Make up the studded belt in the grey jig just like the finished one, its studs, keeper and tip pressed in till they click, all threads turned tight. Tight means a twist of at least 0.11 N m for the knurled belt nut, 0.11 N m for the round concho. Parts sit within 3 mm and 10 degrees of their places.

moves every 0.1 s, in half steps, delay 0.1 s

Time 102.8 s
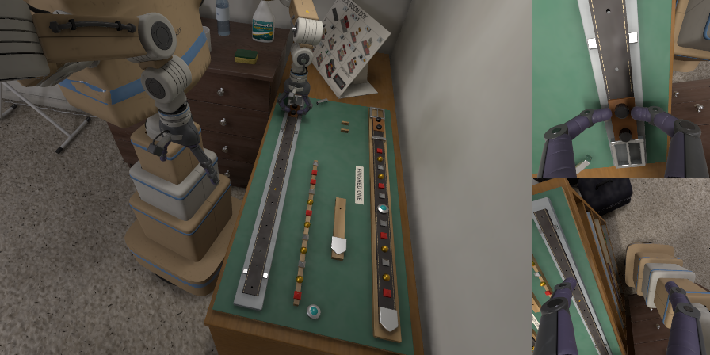C549 R457635373500600501411500546126t500426646i500574647e419545339 L532679485500600500404500527024t500521630i500480631e524588532

hold
Lt500494500i500505500
hold
Li500505500
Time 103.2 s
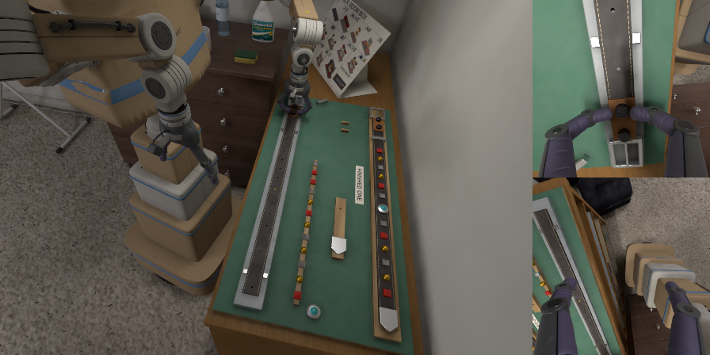C549 R457635373500600501411500546126t500426646i500574647e419545339 L532679485500600500403500525019t500518630i500482631e524588532

Lt500502500i500505500
Lt500502500i500501500
Lt500498498i500504497
Lt500494497i500508495
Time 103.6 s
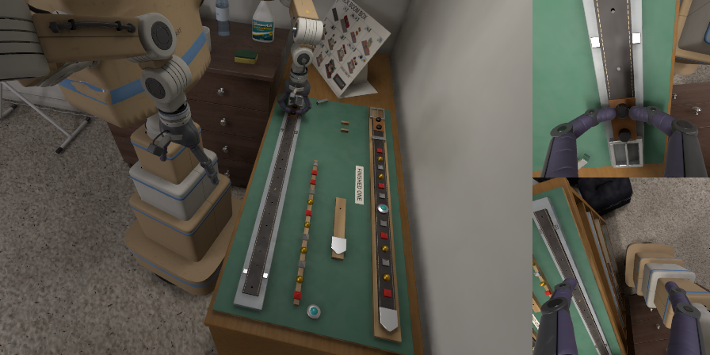C549 R457635373500600501411500546126t500426646i500574647e419545339 L532679484500600500403500525016t500518630i500486631e524588532

Lt500492496i500511494
L496496501500508500500t500494497
L496496501500546500500t500493497i500511495e502486498
L496498501500586500500
L498498500500604500500
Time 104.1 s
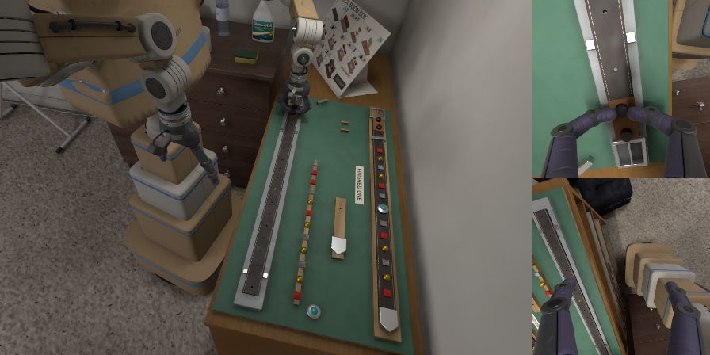C549 R457635373500600501411500546126t500426646i500574647e419545339 L532679484500600500408500539013t500516629i500486630e524587532

L498498500500606500500i500512494
L496498501500610500500
L496498501500610500500e502482489
L496498501500608500500
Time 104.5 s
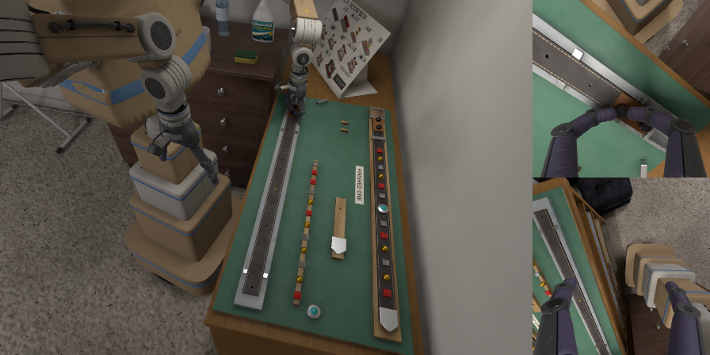C549 R457635373500600501411500546126t500426646i500574647e419545339 L532679484500600500464500593013t500516629i500486630e525585532

L496498501500610500500
L496498501500610500500
L496498503500608498500
L496498503500608498500e503488491
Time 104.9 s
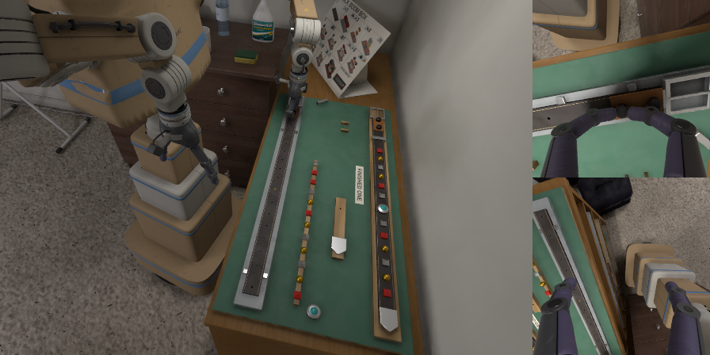C549 R457635373500600501411500546126t500426646i500574647e419545339 L532679484500600500544500590013t500516629i500486630e525582530

L496498503500608500500
L498498502500608500500
L498498502500608500500e502486489
L498498502500610500500
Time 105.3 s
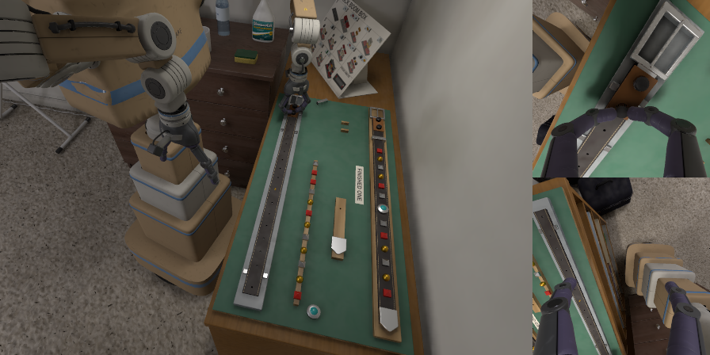C549 R457635373500600501411500546126t500426646i500574647e419545339 L531679484500600499596500529013t500516630i500486630e525579530

L498498502500610498500
L498498502500608498500e502498498
L498498502500608500500
L498498502500610500500e499506496
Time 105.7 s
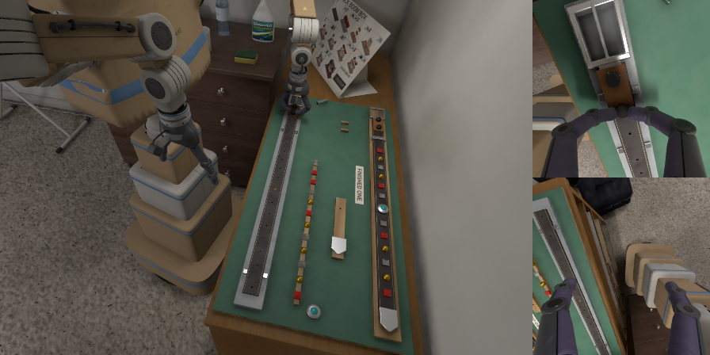C549 R457635373500600501411500546126t500426646i500574647e419544339 L531679485500600500587500450013t500516630i500487630e525577529

L498498500500608498500
L498498500500608498500
L498498500500606500500e502504498
L498498500500608500500
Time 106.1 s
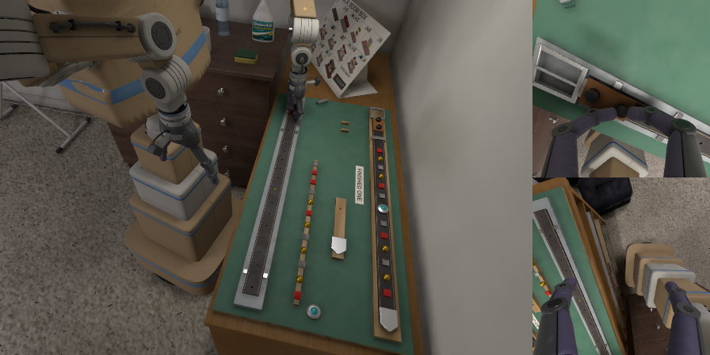C549 R457635373500600501411500546126t500426646i500574647e419545339 L532679485500600500522500403013t500516630i500487630e525576528

L498498500500608500500e502502498
L498498500500608500500
L498498500500610500500
L498498500500610498500
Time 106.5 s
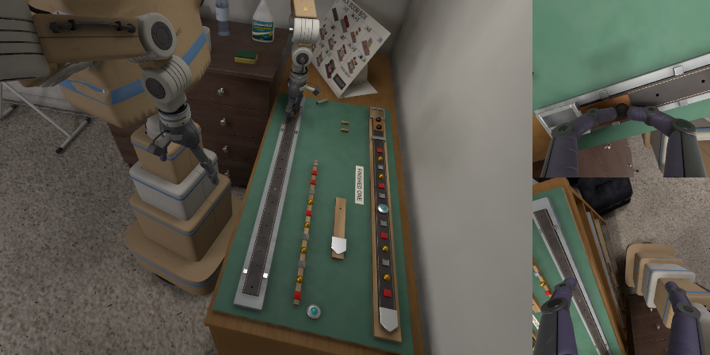C549 R457635373500600501411500546126t500426646i500574647e419545339 L532679485500600500444500417013t500516630i500487630e525576528

L498498500500600500500
L498496500500560500500
L498496500500522500500
L498498500500504500500
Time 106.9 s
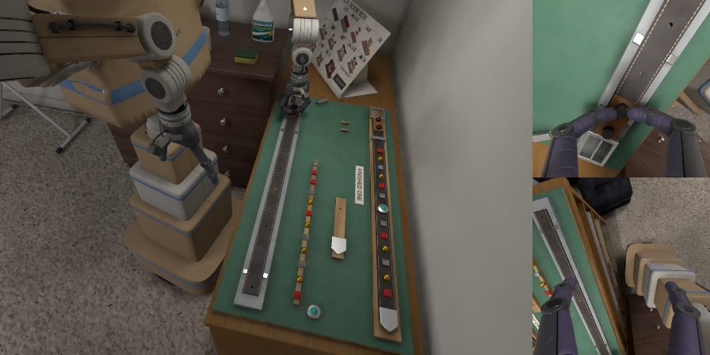C549 R457635373500600501411500546126t500426646i500574647e419545339 L532679485500600500405500470013t500516630i500487630e525574526

hold
Lt500494497i500509496
L498496500500494500500t500498499i500503499
L498494500500482500500t500501500i500499500
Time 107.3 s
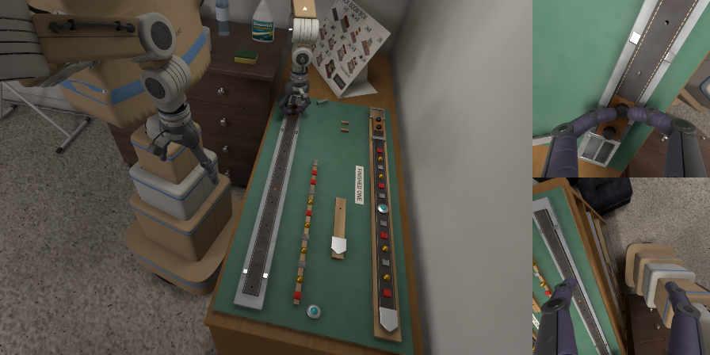C549 R457635373500600501411500546126t500426646i500574647e419545339 L532679485500600500404500471013t500516630i500487630e525574526

L498496502500448500500t500504500i500497500
L496496503500412498500t500506500i500494500
L496498503500394498500i500495500
L498498500500392500500t500502500i500496500
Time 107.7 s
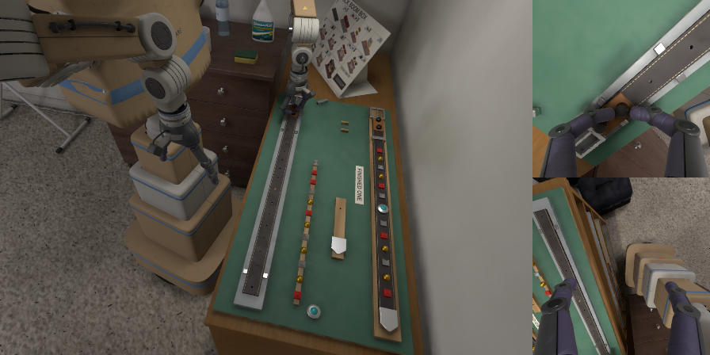C549 R457635373500600501411500546126t500426646i500574647e419545339 L532678485500600500428500431021t500520630i500483630e525576528

L498498500500394500500
L496496501500392500500t500499500
L496496501500394500500
L496498501500392500500
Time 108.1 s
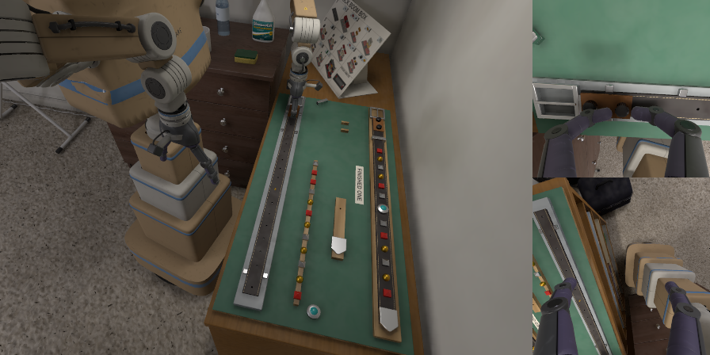C549 R457635373500600501411500546126t500426646i500574647e419545339 L532678485500600500501500400024t500521630i500480631e525579530

L498498500500394500500
L498498500500392500500e500512500
L498496500500392500500
L496498499500392500500
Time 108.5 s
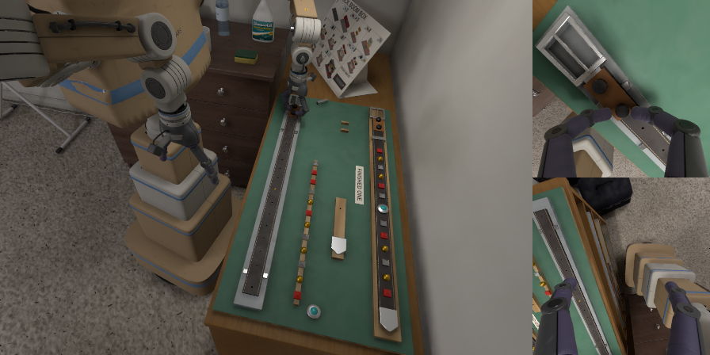C549 R457635373500600501411500546126t500426646i500574647e419545339 L532678485500600500573500432024t500521630i500480631e525582531

L496498499500394500500
L498498498500392500500e500508498
L498496500500394500500
L498496500500392500500
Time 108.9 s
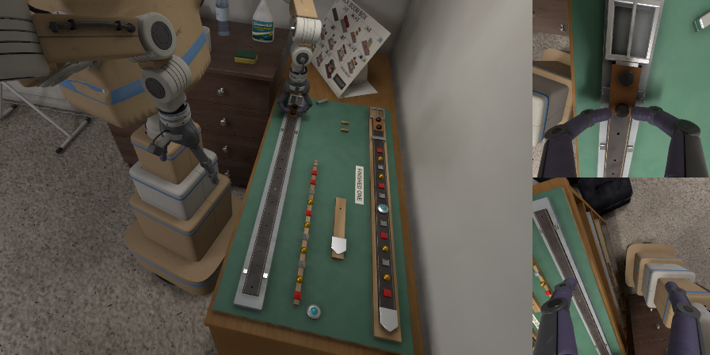C549 R457635373500600501411500546126t500426646i500574647e419545339 L531678485500600500600500505024t500521630i500480631e525585532

L498498500500394500500e501500494
L500498500500392500500
L500496498500394500500e501504494
L498498500500392500500e501494496
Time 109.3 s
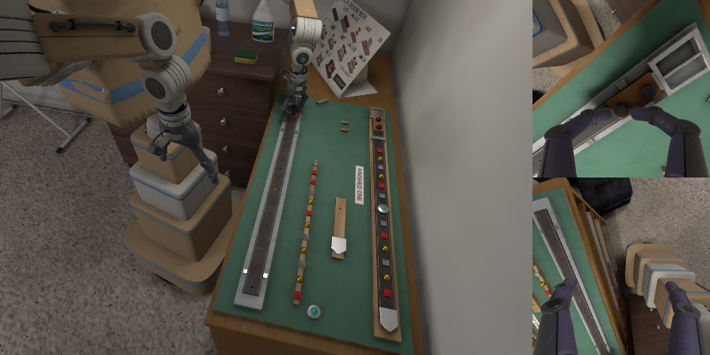C549 R457635373500600501411500546126t500426646i500574647e419544339 L532678484500600500565500576024t500521630i500480631e524586532

L498496500500394500500
L498496500500392500500
L498498500500392500500e501500494
L500498500500394500500e501494494
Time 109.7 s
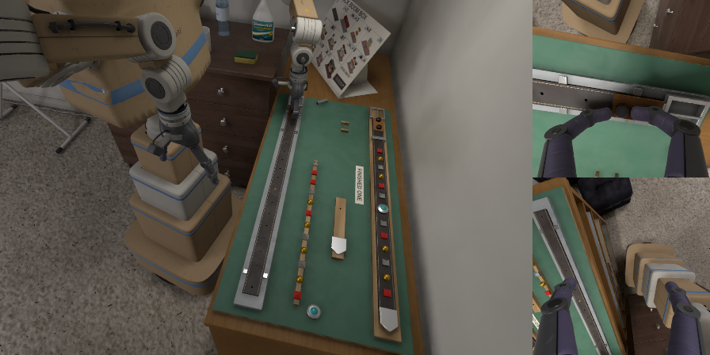C549 R457635373500600501411500546126t500426646i500574647e419545339 L531678484500600500490500599024t500521630i500480631e525586532

L500496500500394500500
L498498502500392500500e499508504
L498500502500392500500
L498500500500402500500
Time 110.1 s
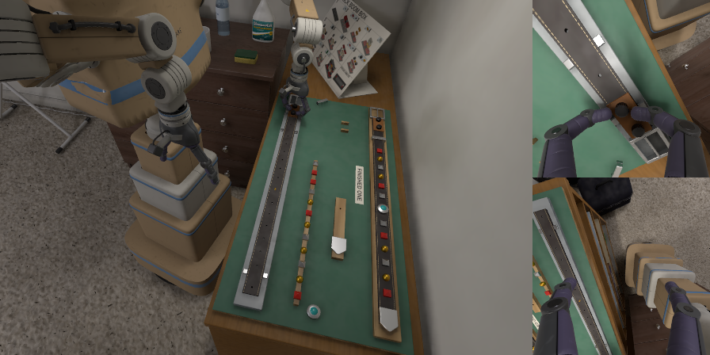C549 R457636373500600501411500546126t500426646i500574647e419545339 L532678485500600500421500561024t500521630i500480631e524587532

L498498500500438500500
L496498501500476498500
L496498501
hold
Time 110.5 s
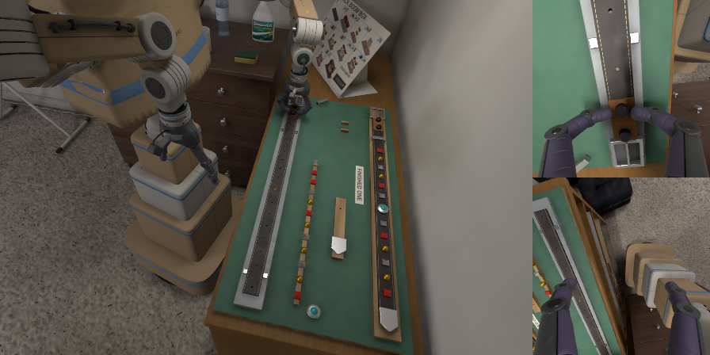C549 R457635373500600501411500546126t500426646i500574647e419545339 L532679484500600500404500527024t500521630i500480631e524589532

Lt500495500i500505500
hold
Li500505500
Lt500497500i500505500
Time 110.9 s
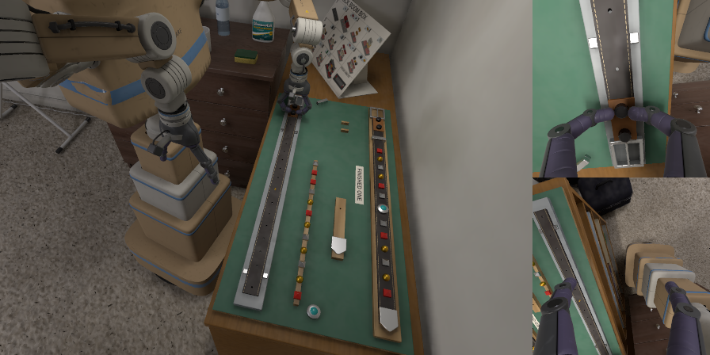C549 R457635373500600501411500546126t500426646i500574647e419545339 L532679485500600500404500527016t500517630i500484631e524589533

Lt500502500i500501500
Lt500499499i500504498
Lt500496497i500508495
Lt500494496i500512493
L498496500500508500500t500496498i500508496
L498496500500546500500i500508497
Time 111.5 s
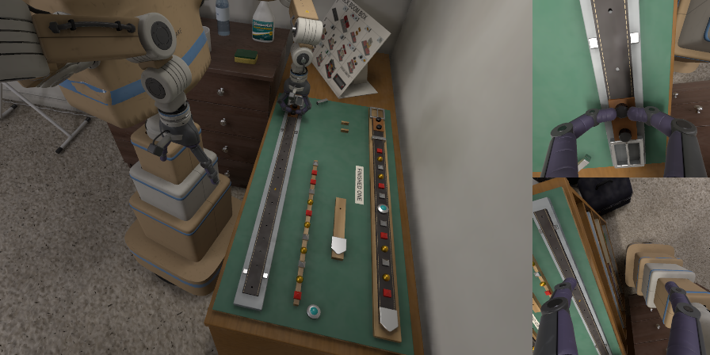C549 R457635373500600501411500546126t500426646i500574647e419545339 L532679484500600500404500528013t500516629i500486630e524589533

L496496501500586500500t500495498i500509496e503486491
L496498501500604500500t500494498
L496498501500610500500i500510495
L496498501500610500500
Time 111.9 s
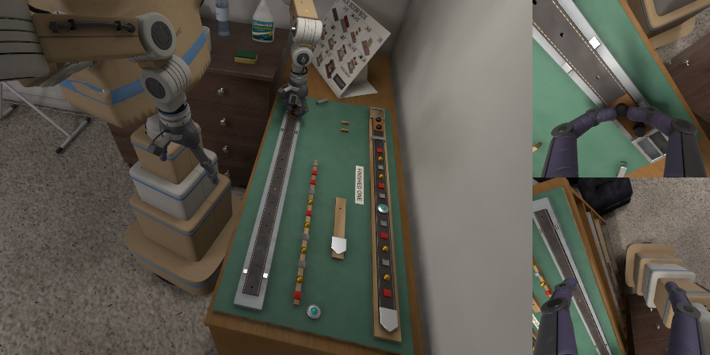C549 R457635373500600501411500546126t500426646i500574647e419545339 L532678484500600500440500580013t500516629i500486630e524586532

L496498501500606500500t500493497i500512494e503486491
L496498501500608500500
L496498501500610500500i500513493
L496498501500606500500
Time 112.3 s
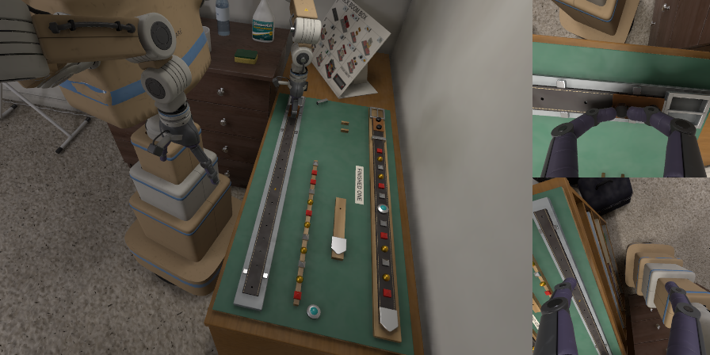C549 R457635373500600501411500546126t500426646i500574647e419545339 L532678484500600500517500599013t500516630i500486631e525584531

L496498501500608500500e502484487
L496498501500610498500
L496498503500610498500
L496498503500608500500
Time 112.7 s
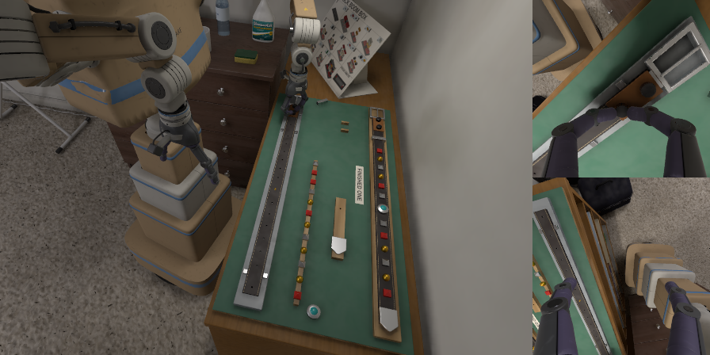C549 R457635373500600501411500546126t500426646i500574647e419544339 L531678484500600499583500555013t500516630i500487631e525581530

L498498502500608500500
L498498502500610500500e502482487
L498498502500606498500
L498498502500608498500e499500494
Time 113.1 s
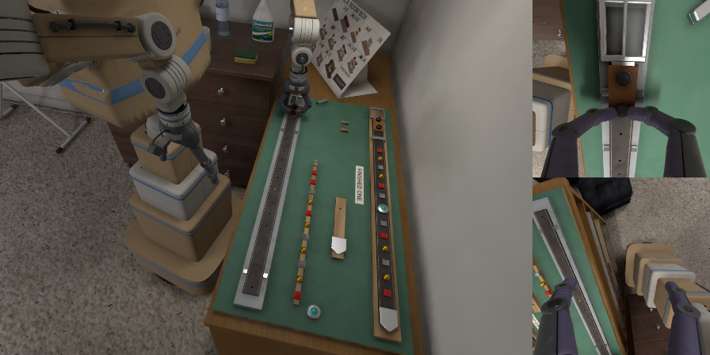C549 R457635373500600500411500546126t500426646i500574647e419544339 L531678485500600499597500476012t500516630i500487631e525578529

L498498502502608500500
L498498502500608500500
L498498502500608500500e502504500
L498498502500606500500
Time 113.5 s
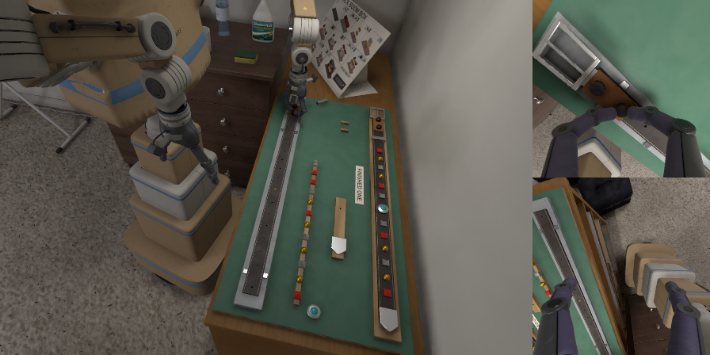C549 R457635373500600501411500546126t500426646i500574647e419545339 L531678485500600500558500418012t500516630i500487631e525576528

L498498500500606500500e501502496
L498498500500610498500
L498498500500608498500
L498498500500606500500e502506500
